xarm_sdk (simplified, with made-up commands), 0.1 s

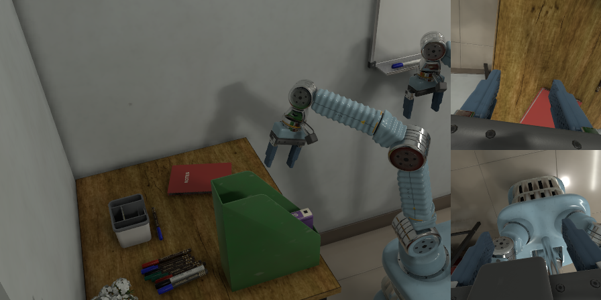R 308 59 175, 0 0 -100, 0 -100 0, 94. L 258 574 157, -2 34 -94, -2 94 34, 66. Camera -790 997 1037, 78 -20 -59, -30 -95 -8
right.set_servo_cartesian([307.7, 58.7, 175.4, 179.9, 0.1, 0.0])
right.set_gripper_position(850)
left.set_servo_cartesian([258.1, 574.4, 157.4, 160.1, -0.9, -178.5])
left.set_gripper_position(593)

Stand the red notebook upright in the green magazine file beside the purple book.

right.set_servo_cartesian([307.5, 58.5, 175.5, 180.0, 0.1, 0.0])
left.set_servo_cartesian([302.6, 616.2, 144.7, 151.2, -0.6, -177.9])
left.set_gripper_position(416)
